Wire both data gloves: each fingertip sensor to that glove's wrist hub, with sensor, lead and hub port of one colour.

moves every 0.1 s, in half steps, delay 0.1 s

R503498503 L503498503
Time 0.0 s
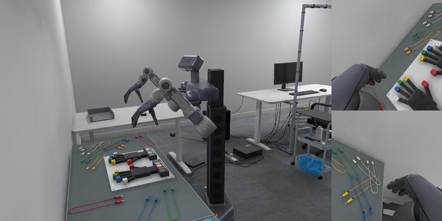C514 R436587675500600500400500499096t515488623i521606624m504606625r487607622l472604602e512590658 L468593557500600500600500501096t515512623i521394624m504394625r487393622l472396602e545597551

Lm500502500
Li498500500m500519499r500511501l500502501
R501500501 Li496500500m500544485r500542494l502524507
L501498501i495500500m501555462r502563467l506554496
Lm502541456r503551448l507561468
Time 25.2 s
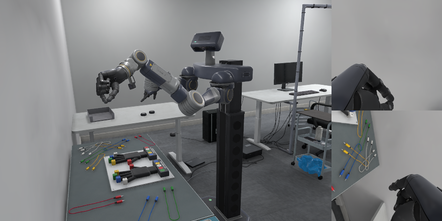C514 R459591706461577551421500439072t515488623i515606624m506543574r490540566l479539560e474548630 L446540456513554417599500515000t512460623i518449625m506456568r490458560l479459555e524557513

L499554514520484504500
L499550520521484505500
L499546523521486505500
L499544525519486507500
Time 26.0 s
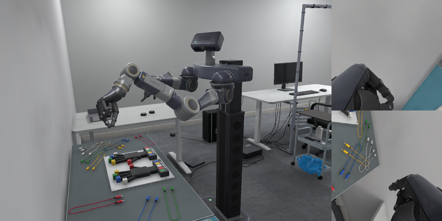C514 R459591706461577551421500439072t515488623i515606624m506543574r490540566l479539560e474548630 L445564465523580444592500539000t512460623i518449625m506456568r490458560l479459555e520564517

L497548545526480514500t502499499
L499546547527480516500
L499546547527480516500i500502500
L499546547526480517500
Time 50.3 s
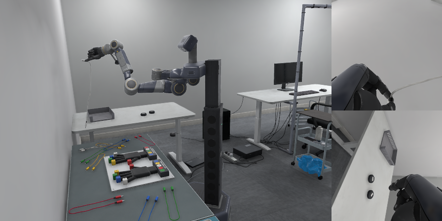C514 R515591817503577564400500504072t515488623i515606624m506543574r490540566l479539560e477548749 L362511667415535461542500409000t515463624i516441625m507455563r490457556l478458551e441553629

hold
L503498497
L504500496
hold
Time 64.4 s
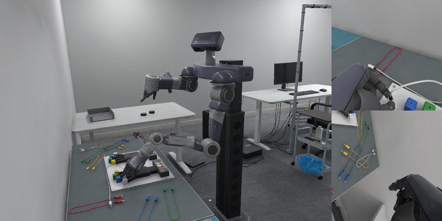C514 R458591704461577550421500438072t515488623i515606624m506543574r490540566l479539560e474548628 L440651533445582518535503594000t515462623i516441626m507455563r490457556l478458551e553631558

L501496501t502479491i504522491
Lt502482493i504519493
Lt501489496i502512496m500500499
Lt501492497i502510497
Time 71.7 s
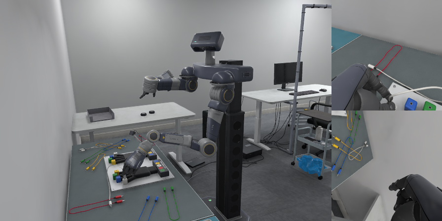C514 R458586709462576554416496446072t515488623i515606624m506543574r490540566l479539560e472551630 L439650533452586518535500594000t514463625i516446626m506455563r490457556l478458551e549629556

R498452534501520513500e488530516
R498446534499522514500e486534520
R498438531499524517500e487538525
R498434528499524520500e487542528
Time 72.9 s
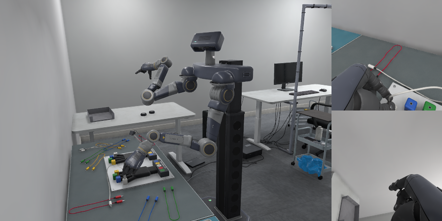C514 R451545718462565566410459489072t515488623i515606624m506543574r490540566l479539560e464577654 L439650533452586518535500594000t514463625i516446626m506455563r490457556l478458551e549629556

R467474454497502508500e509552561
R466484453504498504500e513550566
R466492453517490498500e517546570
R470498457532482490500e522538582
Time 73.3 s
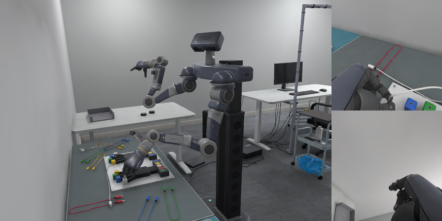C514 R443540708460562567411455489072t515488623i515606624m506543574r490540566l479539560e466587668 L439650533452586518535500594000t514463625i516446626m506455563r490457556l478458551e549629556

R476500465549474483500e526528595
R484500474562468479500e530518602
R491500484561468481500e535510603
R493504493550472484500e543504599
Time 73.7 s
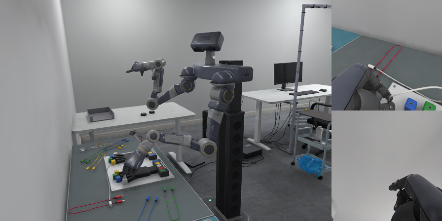C514 R437540702454543578411474462072t515488623i515606624m506543574r490540566l479539560e471593688 L439650533452586518535500594000t514463625i516446626m506455563r490457556l478458551e549629556

R497510497536478489500e550502595
R500518500522482491500e555500588
R501526504509486492500e561498580
R504536504500488492500e567498575
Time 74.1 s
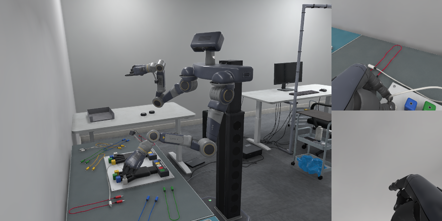C514 R435543701444526579418498442072t515488623i515606624m506543574r490540566l479539560e482594709 L439650533452586518535500594000t514463625i516446626m506455563r490457556l478458551e549629556

R507544505493490490500e570498569
R510552505489492488500e570498558
R514556506487494485500e571498549
R518560505484494482500e570498542
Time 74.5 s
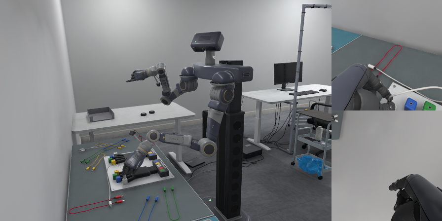C514 R436554702442535573422501437072t515488623i515606624m506543574r490540566l479539560e497593724 L439650533452586518535500594000t514463625i516446626m506455563r490457556l478458551e549629556

R521560505481496482500e567498536
R524558503480498483500e566498529
R525556501480500483500e562496525
R528554502480502483500e557498519
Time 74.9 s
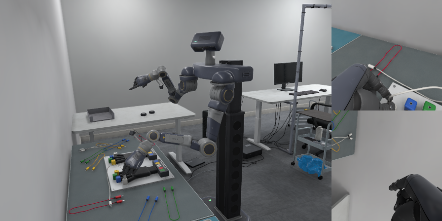C514 R440569703446552566424503435072t515488623i515606624m506543574r490540566l479539560e513593733 L439650533452586518535500594000t514463625i516446626m506455563r490457556l478458551e549629556

R528548502480502486500e556498514
R527542500480502486500e548498511
R526538499482502486500e539496508
R524532497485502489500e537496505
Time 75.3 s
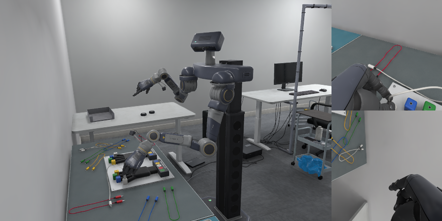C514 R446580703454567558423501436072t515488623i515606624m506543574r490540566l479539560e525592736 L439650533452586518535500594000t514463625i516446626m506455563r490457556l478458551e549629556

R520524495486504491500e529498506
R517518498489504494500e521498503
R514514498492502497500e516500499
R509508498495500497500e508500500
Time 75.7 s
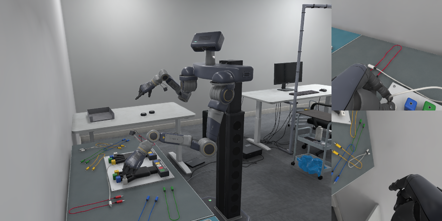C514 R450586702459575552421500438072t515488623i515606624m506543574r490540566l479539560e532592737 L439650533452586518535500594000t514463625i516446626m506455563r490457556l478458551e549629556

R504502499
hold
hold
R504498499
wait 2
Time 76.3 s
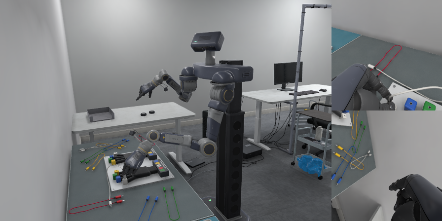C514 R451587702460577551421500438072t515488623i515606624m506543574r490540566l479539560e534592737 L439650533452586518535500594000t514463625i516446626m506455563r490457556l478458551e549629556

R504496496
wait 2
R504498499
hold
Lt502488496
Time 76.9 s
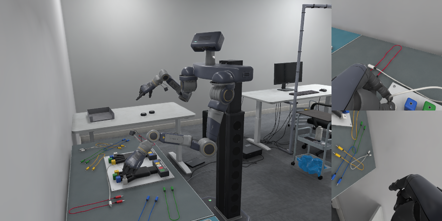C514 R451587701460576551421500438072t515488623i515606624m506543574r490540566l479539560e533592737 L439650533452586518535500594000t514463625i516446626m506455563r490457556l478458551e549629556

Lt502491497i502510497m500500501r500500501l500500501
Lt501499499i500500499m500502504r500501502l501502503
Lt501507500i499490500m500499508r501504506l501502507
Lt501509500i499489499m500501510r500502505l501502507
Lt501509500i499489499m500500507r500501504
Lt500504500i499495500r500500502
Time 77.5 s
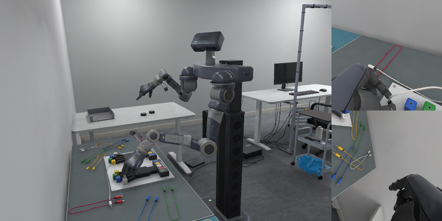C514 R451587701460577551421500438072t515488623i515606624m506543574r490540566l479539560e533592737 L439650533452586518535500594005t515468625i516439626m506456571r490460561l479461557e549629556

Lr500500502l500500501
Lr500500502
L509490498r500500502
L514478495r500500502
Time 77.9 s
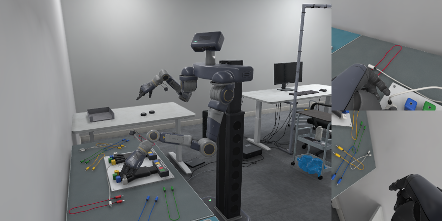C514 R451587701460577551421500438072t515488623i515606624m506543574r490540566l479539560e533592737 L439650533452586518535500594012t515472625i515434626m506456574r490460564l478461559e549629556

L525464489500500497500
L535452479496500493500
L543456464494502484500e494494478
L547470450490504474500
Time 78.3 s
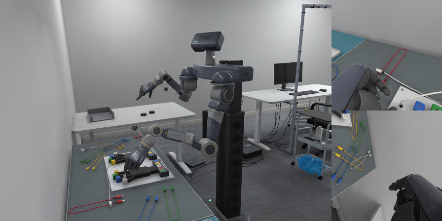C514 R451587702460577551421500438072t515488623i515606624m506543574r490540566l479539560e533592737 L445642529455588516535501594012t515472625i515434626m506456574r490460566l479461559e550629556

L547482442488504468500
L544492442488504465500
L543498440486504464500
L542502439485504465500
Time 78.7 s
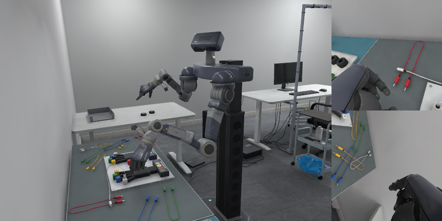C514 R451587701460576551421500438072t515488623i515606624m506543574r490540566l479539560e533592737 L456639517478597509538500592012t515472625i515434626m506456574r490460566l479461559e546627550

L542504439485504468500
L542504439485504468500
L542508439486504467500
L540508440486504467500
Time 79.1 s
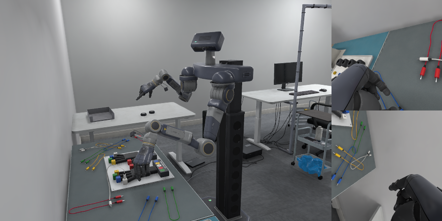C514 R451586701460576551421500438072t515488623i515606624m506543574r490540566l479539560e533592737 L465640502504600498541500591012t515472625i515434626m506456574r490460566l479461559e544624544

L542510439485504468500
L542512439482506468500e504490475
L541514441483506469500e507490475
L540516443483504469500
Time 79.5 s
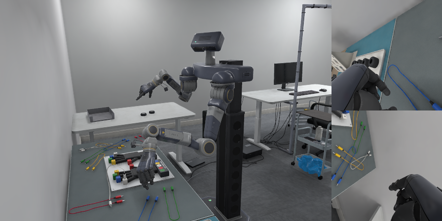C514 R451587701460577551421500438072t515488623i515606624m506543574r490540566l479539560e533592737 L474642490526596487544500590012t515472625i515434626m506456574r490460566l479461559e544621539

L535516450486502472500
L528514459488502478500
L518508476492502488500
L509502492
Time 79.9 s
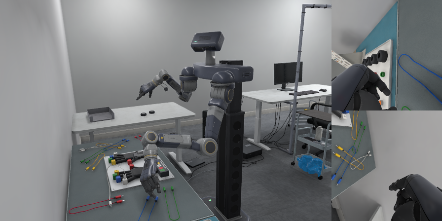C514 R451586701460576551421500438072t515488623i515606624m506543574r490540566l479539560e533592737 L483646478546586476547500588012t515472625i515434626m506456574r490460566l479461559e545620536

hold
L501498501500500500500
hold
B499502496
B497508487
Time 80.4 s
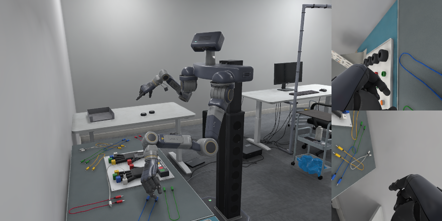C514 R451586701460576551421500438072t515488623i515606624m506543574r490540566l479539560e533592737 L483646477546585475547500588012t515472625i515434626m506456574r490460566l479461559e545620536

B495516474
L504500496 B493523462
B492529451
B490534443
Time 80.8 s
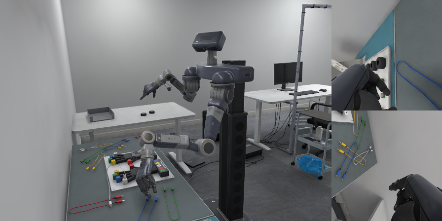C514 R461587705464577553417500444072t515488623i515606624m506543574r490540566l479539560e546592734 L476646480544585472553500585012t515472625i515434626m506456574r490460566l479461559e542620533

B489538435
B489542430
B488544426
B488544425
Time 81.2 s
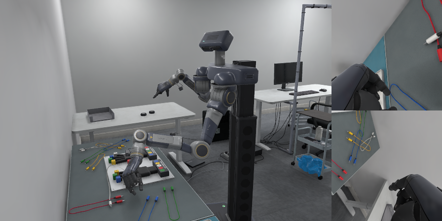C514 R488587711475577559408500461072t515488623i515606624m506543574r490540566l479539560e577592723 L459646486538585464569501573012t515472625i515434626m506456574r490460566l479461559e534620526

B488544426
B489543428
B489540433
B490535440
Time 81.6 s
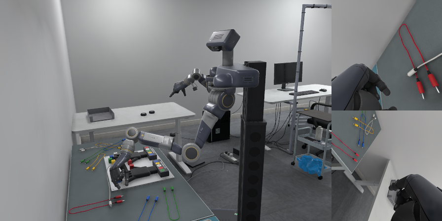C514 R516586711488577563402500481072t515488623i515606624m506543574r490540566l479539560e609592702 L443646497530585457582500557012t515472625i515434626m506456574r490460566l479461559e523620520

B491530449
B493524458
B495518469
B497511481
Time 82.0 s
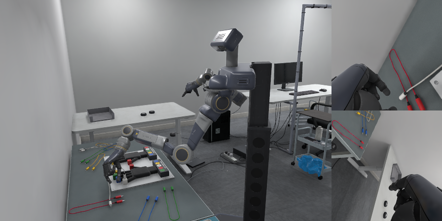C514 R543586705500576565400500500072t515488623i515606624m506543574r490540566l479539560e629592683 L430646510521585452591500541012t515472625i515434626m506456574r490460566l479461559e514620518

hold
hold
hold
hold
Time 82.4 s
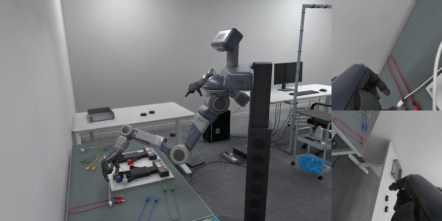C514 R547586704502576564400500503072t515488623i515606624m506543574r490540566l479539560e633592679 L427646512519585452593500538012t515472625i515434626m506456574r490460566l479461559e512620517

hold
hold
hold
hold
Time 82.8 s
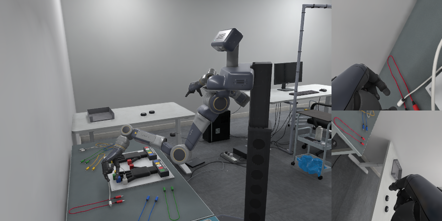C514 R547586705502576564400500503072t515488623i515606624m506543574r490540566l479539560e633592679 L427646512519585451593500538012t515472625i515434626m506456574r490460566l479461559e512620517

L501500499
L501504489493502498500
L498508477486502494500
L495514464481502490500
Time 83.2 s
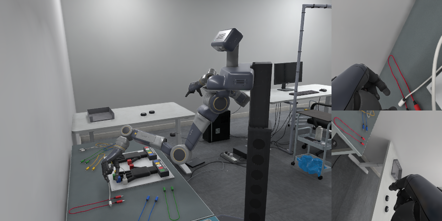C514 R547587705502576564400500503072t515488623i515606624m506543574r490540566l479539560e633592679 L427647511520583448593500537012t515472625i515434626m506456574r490460566l479461559e512620517

L494522454476504492500
L497534452476506492500
L500544455479504492500
L502542469488502495500
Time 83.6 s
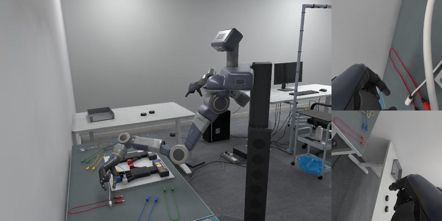C514 R547586705502576564400500503072t515488623i515606624m506543574r490540566l479539560e633592679 L426652501524572434594500534012t515472625i515434626m506456574r490460566l479461559e512619516

L502536482494502500500
L503520492
L503506497500500500500
hold
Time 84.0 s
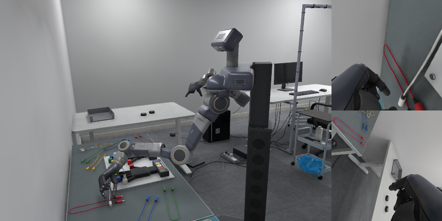C514 R547586705502576564400500503072t515488623i515606624m506543574r490540566l479539560e633592679 L426659497524568431594500533012t515472625i515434626m506456574r490460566l479461559e513620515

L501498499
L501496499
L501486499
L501478501
L497480511
